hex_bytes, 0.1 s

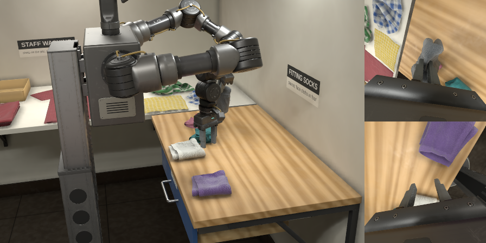R 78 684 1499, 0 100 -1, -73 -1 -68, 47. L 162 627 1995, -18 90 40, 35 44 -83, 11. Base. Camera 1608, -1 37 93, 100 3 0

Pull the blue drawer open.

7F980D7FD80080080094A7EE7F97FB800800800F246E0800800
